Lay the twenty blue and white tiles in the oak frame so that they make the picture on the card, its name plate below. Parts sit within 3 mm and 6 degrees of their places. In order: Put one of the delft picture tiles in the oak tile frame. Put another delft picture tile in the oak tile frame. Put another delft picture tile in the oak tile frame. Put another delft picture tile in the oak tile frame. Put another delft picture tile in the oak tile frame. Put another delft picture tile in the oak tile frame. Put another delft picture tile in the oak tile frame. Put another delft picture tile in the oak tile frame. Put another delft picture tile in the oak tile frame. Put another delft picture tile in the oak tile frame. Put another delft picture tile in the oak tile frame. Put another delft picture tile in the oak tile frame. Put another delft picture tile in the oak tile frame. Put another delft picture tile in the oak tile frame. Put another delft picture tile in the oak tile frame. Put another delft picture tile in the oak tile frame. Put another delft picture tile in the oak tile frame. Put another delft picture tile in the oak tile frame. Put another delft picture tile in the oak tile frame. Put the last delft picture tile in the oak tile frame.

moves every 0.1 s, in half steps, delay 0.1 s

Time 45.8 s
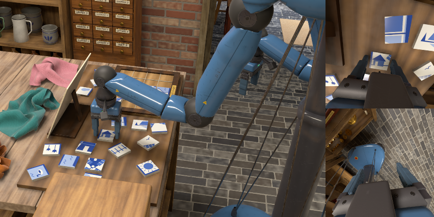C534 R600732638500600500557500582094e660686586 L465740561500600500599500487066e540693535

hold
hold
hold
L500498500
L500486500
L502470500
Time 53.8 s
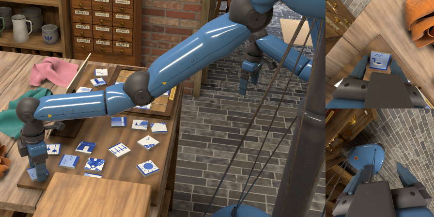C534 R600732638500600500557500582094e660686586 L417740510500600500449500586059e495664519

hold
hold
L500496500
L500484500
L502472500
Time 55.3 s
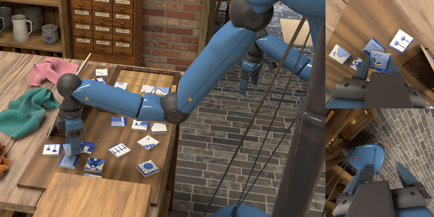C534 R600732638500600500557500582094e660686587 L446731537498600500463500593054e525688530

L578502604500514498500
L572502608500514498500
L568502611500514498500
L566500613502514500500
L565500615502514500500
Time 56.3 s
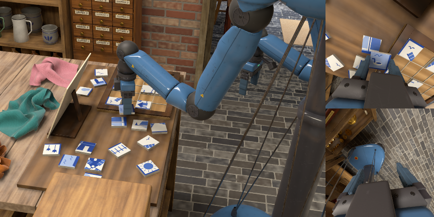C534 R600732638500600500557500582094e660686587 L483732597499600499487501599054e542692546

L561500619502514498500
L561498619502514500500
L561498619502514500500
L561498619500512500500
L559500619500512500500
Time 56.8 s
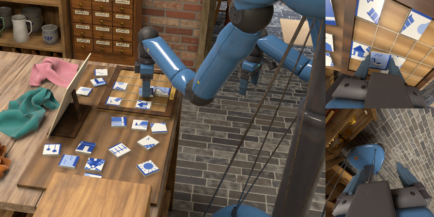C534 R600732638500600500557500582094e660686587 L498731625499600500499500600054e542688558

L559498617502514500500
L558498613502514498500
L554498605502512498500
L544500587502510500500
L531502563502508500500
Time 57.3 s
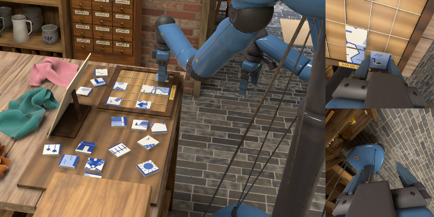C534 R600732638500600500557500582094e660686587 L515732657500600499512501599054e544675582

L519504538
L508504518
L502504506
L500504502
L500502500
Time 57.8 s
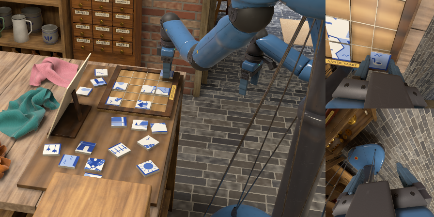C534 R600732638500600500557500582094e660686586 L517733662500600500513500599054e544671586

hold
hold
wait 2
L500506500500502500500
L500512500
L500512500
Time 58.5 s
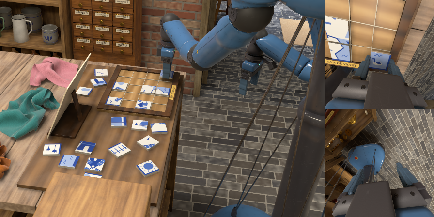C534 R600732638500600500557500582094e660686586 L517734662500600500514500599054e544671587

L500510500
L500506500
L500502500500500500512
hold
hold
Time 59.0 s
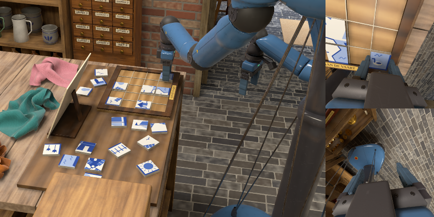C534 R600732638500600500557500582094e660686586 L517736662500600500514500599054e544671587

hold
hold
L500492500
L500482498
L500480494
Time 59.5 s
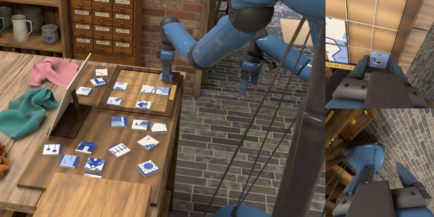C534 R600732638500600500557500582094e660686586 L517735662500600500514500599066e544671586

L500482486500498500500
L499486466500496500500
L495492442500494500500
L492498412500492500500
L490500388500490500500
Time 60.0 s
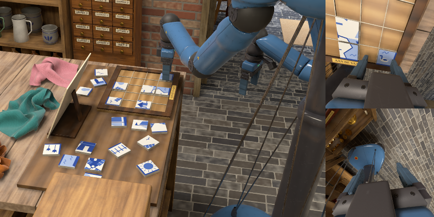C534 R600732638500600500557500582094e660686586 L517731652500600501511500599066e546681575

L489500372498488500500
L489500366498486500500
L489502364498486500500
L489502364498488500500
L489500364498488500500
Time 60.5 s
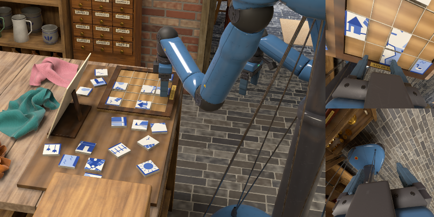C534 R600732638500600500557500582094e659686586 L514731617500600501499499600066e553694547

L489502364498486500500
L489512370498486500500
L489520380498488500500
L492518402500492500500
L494512428500494500500
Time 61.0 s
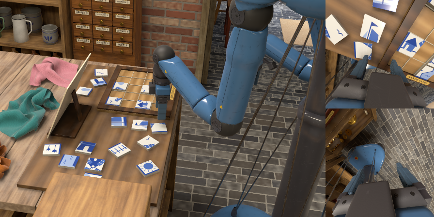C534 R600732638500600500557500582094e659686586 L511734583500600501487500599066e565697526

L495508458498496500500
L496504480
hold
hold
hold
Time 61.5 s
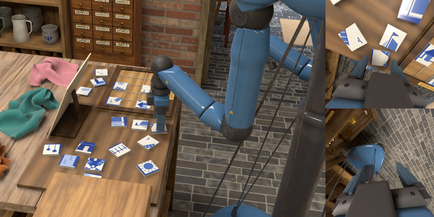C534 R600732638500600500557500582094e660686586 L510735575500600500485500599066e568697524

hold
hold
L502510500
L502520498
L500522498
L500516500
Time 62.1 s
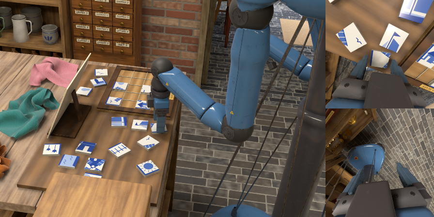C534 R600732638500600500557500582094e660686586 L510738574500600500485500599066e569697523

L500510500
L500506500500498500478
hold
hold
hold
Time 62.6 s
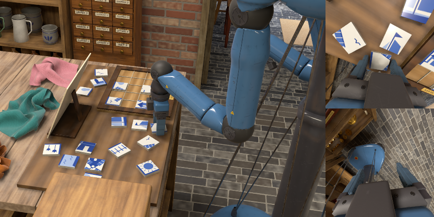C534 R600732638500600500557500582094e660686586 L510740575500600500484500599055e569697523

hold
hold
L500496500
L500484500
L500470500500502500500
L498466502500504500500
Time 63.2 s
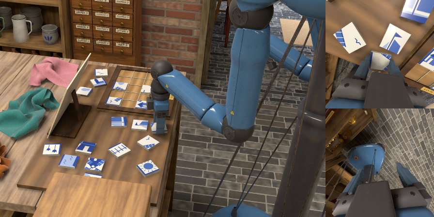C534 R600732638500600500557500582094e660686586 L510738575500600500484500599054e568697523

L492468508500510500500
L481476524500524500500
L467484541500542500500
L449494559500564500500
L436498575500582500500
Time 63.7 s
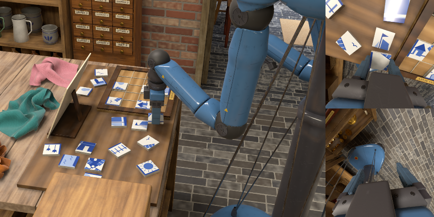C534 R600732638500600500557500582094e660686586 L505731581500600500510500600054e559697532

L426500588500592500500
L424500592500596500500
L422498594500600502500
L422498592502600502500
L426498588502596502500
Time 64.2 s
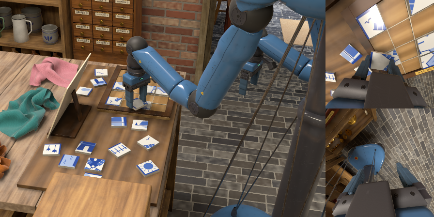C534 R600732638500600500557500582094e660686586 L484731606500600499584500555054e538689553

L432498582502588502500
L443500565500572500500
L459502549500554500500
L477504529502532502500
L490504512502514502500
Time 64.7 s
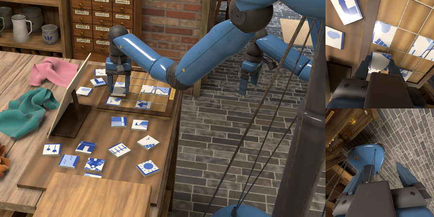C534 R600732638500600500557500582094e660686586 L469732624501600499600499490054e525677567

L496506502
L498504500500502500500
L500502500
hold
hold
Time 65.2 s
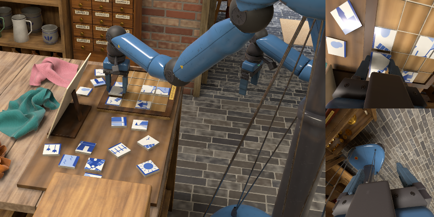C534 R600732638500600500557500582094e660686586 L468733624500600500599500486054e524676568

hold
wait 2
L500506500
L500512500
L500512500
L500510500
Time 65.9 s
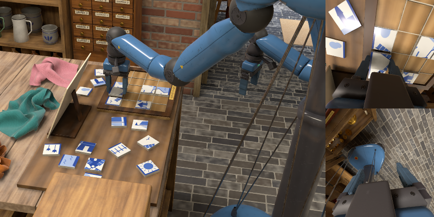C534 R600732638500600500557500582094e660686586 L468735624500600500599500486054e524677568

L500506500
L500502500500498500512
hold
hold
hold
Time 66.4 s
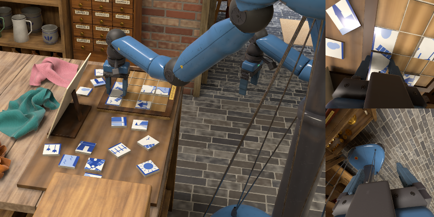C534 R600732638500600500557500582094e660686586 L468736624500600500599500487056e524676568

hold
hold
hold
L502492500
L502484498
L500480496
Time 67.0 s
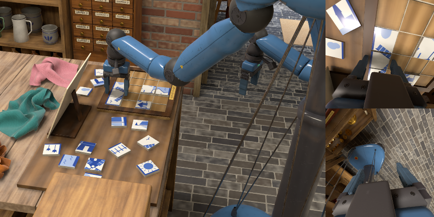C534 R600732638500600500557500582094e660686586 L468735624500600500599500487066e524677568

L498480488
L495486470
L491492448
L486498420
L482500400
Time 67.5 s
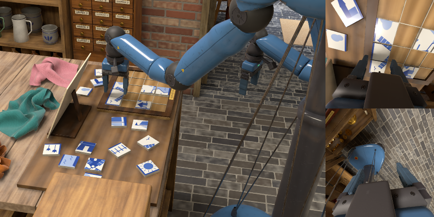C534 R600732638500600500557500582094e660686586 L467731618500600500599500487066e525679564

L480502388
L479502380500500500500
L479502378
L479502380
L479502380
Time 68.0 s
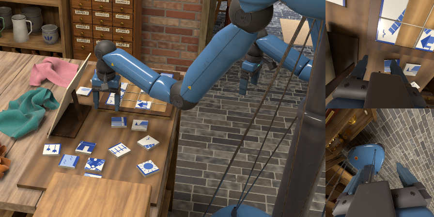C534 R600732638500600500557500582094e660686586 L461732584500600501599500487066e530688545

L477502380
L473500383
L471500383
L465500383
L460500387
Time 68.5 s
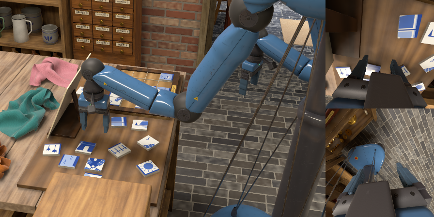C534 R600732638500600500557500582094e660686586 L454732552500600501599500487066e529690533

L450508397
L444514409
L450512429
L461508449
L475504471
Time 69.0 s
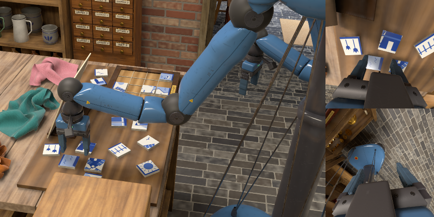C534 R600732638500600500557500582094e660686586 L441734527501600501599499487066e519685526

L488500486
hold
hold
hold
hold
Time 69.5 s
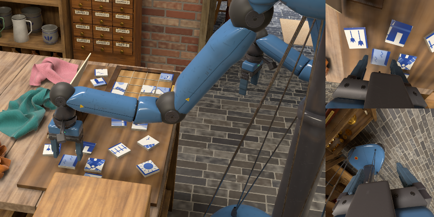C534 R600732638500600500557500582094e660686586 L438735524500600500599500487066e518684526

hold
L502510500500502500500
L502520502
L502522502
L500516500
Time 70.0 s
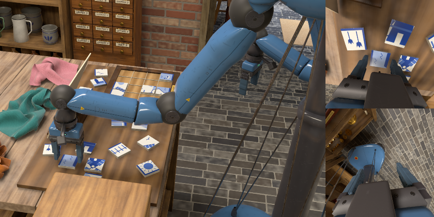C534 R600732638500600500557500582094e660686586 L439738524500600500599500486066e518684526

L500510500
L500506500500500500478
hold
hold
L500498500
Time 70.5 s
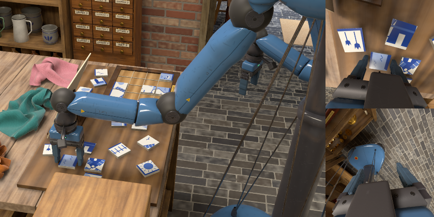C534 R600732638500600500557500582094e660686586 L439740524500600500599500486066e518684526

hold
hold
L500496500
L500484500
L500470500
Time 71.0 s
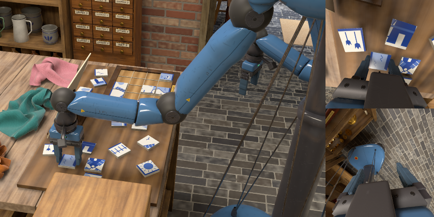C534 R600732638500600500557500582094e660686586 L439738525500600500599500486054e518684526

L504466504500496500500
L508466510500492500500
L521476528500480500500
L533486547500464500500
L550496571500446500500
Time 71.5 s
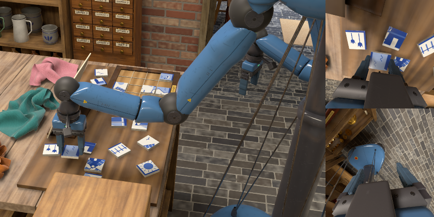C534 R600732638500600500557500582094e660686586 L442732529500600500600500498054e520685527

L562500591500432500500
L570500604502424498500
L572500610502420498500
L572500612502416500500
L570500612502416500500
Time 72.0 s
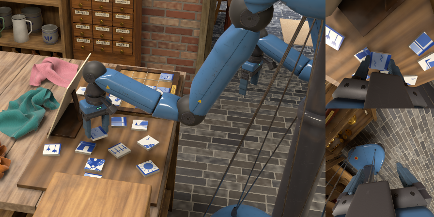C534 R600732638500600500557500582094e660686587 L461731558499600500574501567054e536692535

L569500615502416498500
L569500615502416498500
L569500615500416500500
L569500617500416500500
L569498617502416498500
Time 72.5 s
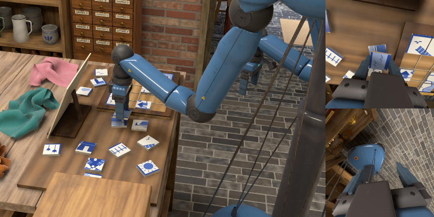C534 R600732638500600500557500582094e660686587 L479731586499600499512501599054e542693541

L569498617504416500500
L569500617502416500500
L569500615502416498500
L567498617502416500500
L567498617502418500500
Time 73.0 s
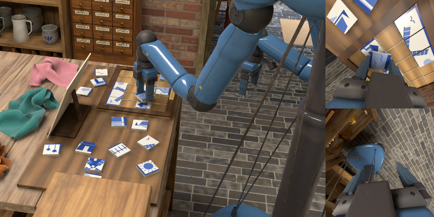C534 R600732638500600500557500582094e660686587 L499731620500600500431500573054e544690557

L566498613502420500500
L560498605502426500500
L550500585502440500500
L535502561502454500500
L521504536502472498500
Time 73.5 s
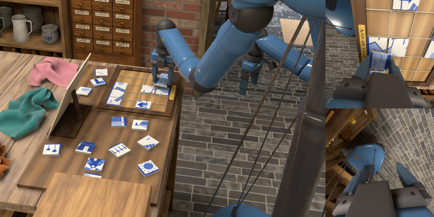C534 R600732638500600500557500582094e660686587 L514732645499600500402499519054e546683572

L508504518500488498500
L502504506500496500500
L500504502
hold
hold
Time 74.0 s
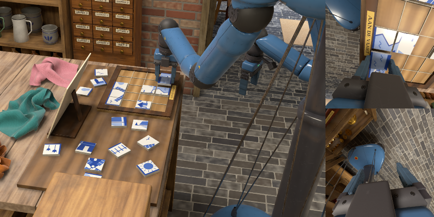C534 R600732638500600500557500582094e660686586 L516733647500600500401500514054e546682574

hold
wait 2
L500506500
L500512500
L500512498
L500510500
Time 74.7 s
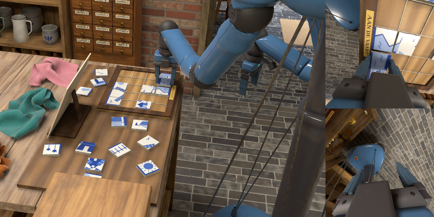C534 R600732638500600500557500582094e660686586 L516735647500600500401500514054e546682574

L500506500
L500502500500500500512
hold
hold
hold
